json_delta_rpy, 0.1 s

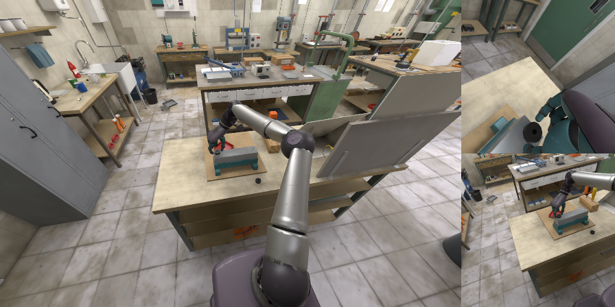R 622 96 157, 0 0 -100, -28 96 -1, 24, tips 16 19 125, 15 73 125, 7 44 65, -10 42 58, -22 41 52. Base. Camera 25 138 709, 71 -14 -69, -19 -98 0

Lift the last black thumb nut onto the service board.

{"arm": {"position": {"x": 0.1, "y": -0.2, "z": 0.8}, "rotation": {"roll": 0.2, "pitch": -0.1, "yaw": -12.1}, "grip": 0.26, "middle": {"middle_x": 0.0, "middle_y": 0.3, "middle_z": 1.9}, "little": {"little_x": -1.1, "little_y": 0.1, "little_z": -1.0}}}
